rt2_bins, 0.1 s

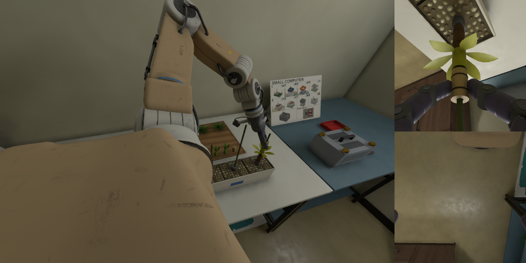R 366 -181 307, 0 0 -100, 0 100 0, 126, tips 0 -74 146, 0 74 147. L 392 412 213, 44 -23 -87, 47 88 0, 11, tips 0 14 146, 0 -14 146. Base. Head 77 40. Camera 39 85 615, 17 74 -65, 97 -23 0

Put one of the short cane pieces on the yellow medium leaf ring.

0 128 128 128 128 128 128 0 128 128 128 128 128 128 128 128 128 128 128 128 255 128 130 129 128 124 130 128 128 128 128 128
